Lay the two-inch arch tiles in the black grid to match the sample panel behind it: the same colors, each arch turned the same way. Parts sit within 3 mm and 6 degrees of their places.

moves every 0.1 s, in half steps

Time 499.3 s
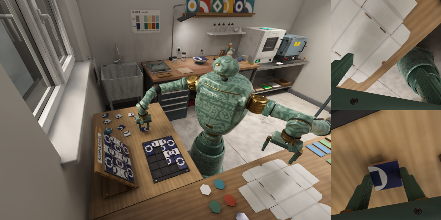C536 R464707459500600500403500476049e485656530 L645662367501600501423500564110e708633392

R556492410500494500500
R557496406500494500500
R557498408500494500500
R558498408498494499500
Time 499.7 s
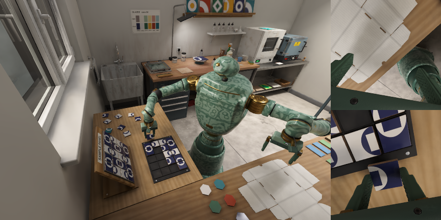C536 R477706438500600500404500472049e486657512 L645662367501600501423500564110e708633392

R558498408498494499500
R556500410500494500500
R551506418500494500500
R544514431497496501500
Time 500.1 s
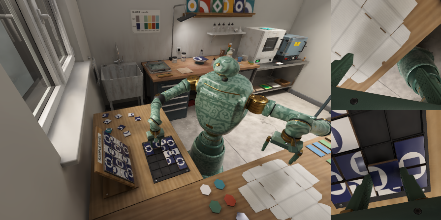C536 R488707420501600501405501467049e492657493 L645662367501600501423500564110e708633392

R527510461497498501500
hold
hold
hold
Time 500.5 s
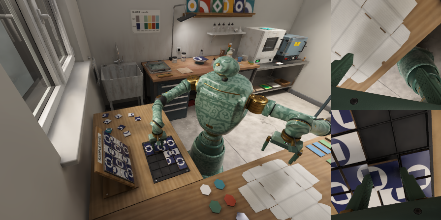C536 R491708417500600500406500467049e495658488 L645662367501600501423500564110e708633392

hold
hold
R500510500
R498520499
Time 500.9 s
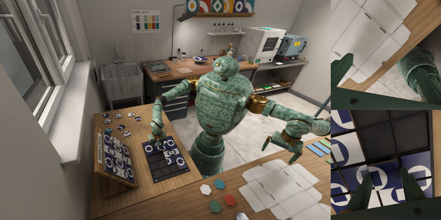C536 R491710416500600500406500467049e495659488 L645662367501600501423500564110e708633392

R498518499
R500508500500498500512
R502502501
R500498506
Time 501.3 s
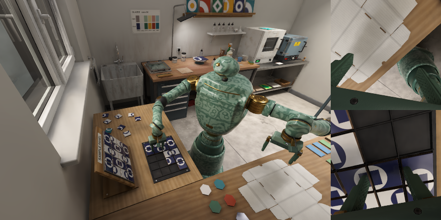C536 R490712416500600500406500466061e496660488 L645662367501600501423500564110e708633392

R492482529500498500500
R482466557500494500500
R475468580498492499500
R470482595500490500500
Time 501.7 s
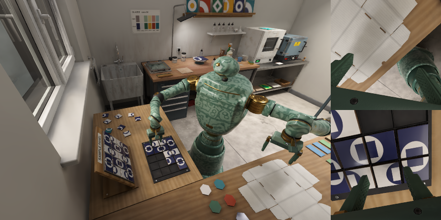C536 R486706430500600499408499462061e490658499 L645662367500600501423500564110e708633392

R467494603501490498500
R468498606501490498500
R468498607500490500500
R468498606502490501500
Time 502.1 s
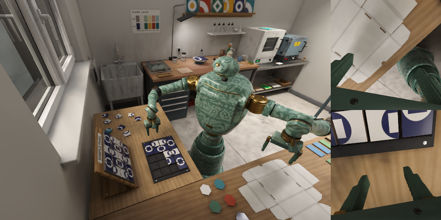C536 R479706452500600499411499455061e485657522 L645662367500600501423500564110e708633392

R468500606503490499500
R468500607501490498500
R466500607501490498500
R468500606500490500500
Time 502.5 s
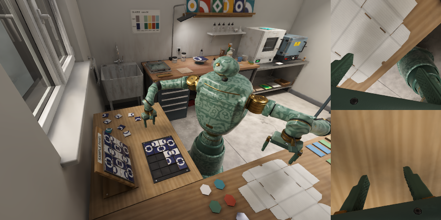C536 R472706475500600499414500448061e486653543 L645662367500600501423500564110e708633392

R468500606500490500500
R467500605502490501500
R467500605503490499500
R467500603501490498500
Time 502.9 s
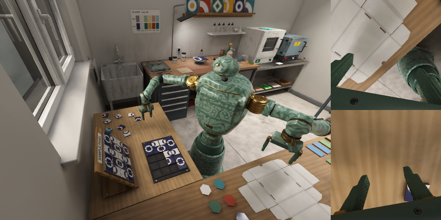C536 R464706498500600500419500442061e491644562 L645662367500600501423500564110e708633392

R469500604500490500500
R468498606500490500500
R469498604500490500500
R467500603500490500500
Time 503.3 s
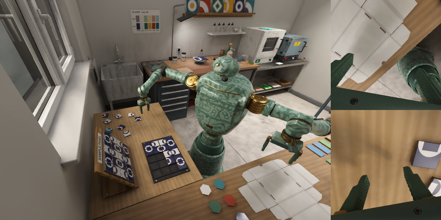C536 R457706520500600500423500436061e499632574 L645662367500600501423500564110e708633392

R467500605500490500500
R467500603500490500500
R473500594502490501500
R476500579502490501500
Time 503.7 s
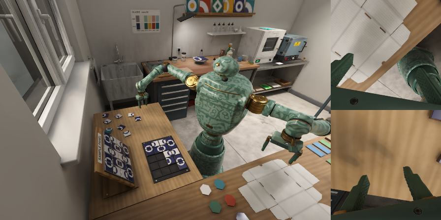C536 R451706542500600500428500430061e505624580 L645662367500600501423500564110e708633392

R486498544
R497498514
hold
R500500500
hold
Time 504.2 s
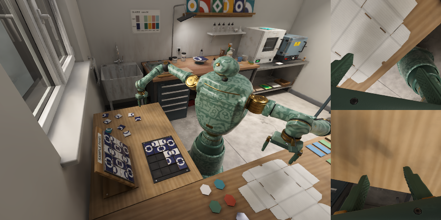C536 R450706545500600500429500429061e506623580 L645662367501600501423500564110e708633392

B503497502
B508491506
B514485510
B520480514
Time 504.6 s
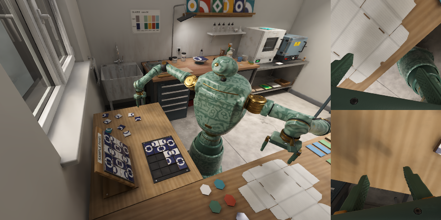C536 R444706542500600500431500428061e500623578 L643662367500600501422500563110e705633393

B524476517
B527473519
B530471520
B531470521
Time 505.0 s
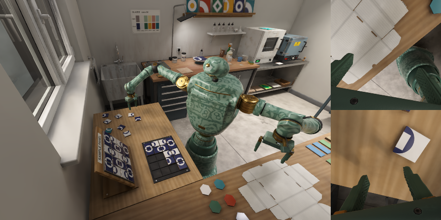C536 R426706531500600500435500424061e479623570 L634662367500600501419500558110e694633396

B530470521
B528472520
B525475518
B522478516
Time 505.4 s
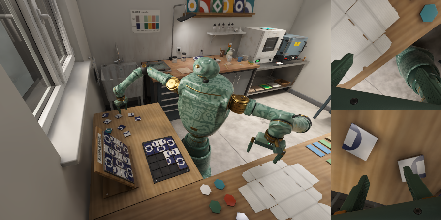C536 R407706517500600500439500420061e458623559 L624662367501600501415500553110e683633399

B517482512
B511488508
B506495504
hold
